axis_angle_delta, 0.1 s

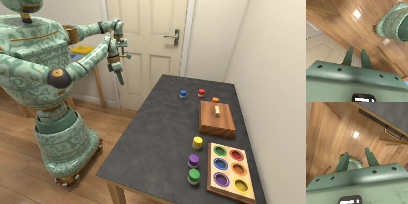R 525 116 899, 19 4 -98, 61 -78 9, 48. L 375 396 949, -1 0 -100, -86 -51 1, 24. Base. Camera 954 -589 1298, -26 79 -56, 95 31 1

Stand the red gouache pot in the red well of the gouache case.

right position: -0.8 2.9 0.5; rotation: 0.43 0.38 -0.82 6.1
left position: 0.0 0.0 0.0
base: 0.0 0.0 0.0
